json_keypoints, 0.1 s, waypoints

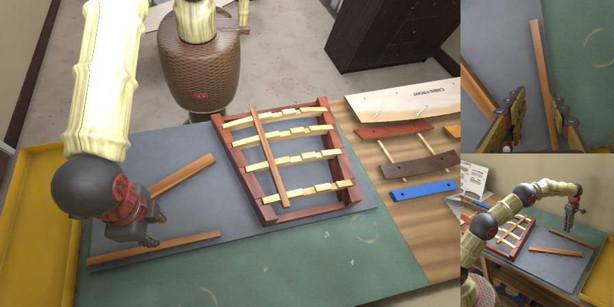R 821 -70 132, -1 1 -100, 100 4 -1, 39. Base. Camera 942 99 684, -51 2 -86, 4 100 1
{"arm": {"points": [822.0, -71.8, 251.8, 791.7, -71.5, 131.9, 850.8, -69.0, 131.6]}, "base": [0.0, 0.0, 0.000]}

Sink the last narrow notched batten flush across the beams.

{"arm": {"points": [839.8, -94.5, 238.2, 810.5, -97.9, 118.2, 868.5, -89.1, 118.1]}, "base": [0.5, -0.6, 0.000]}
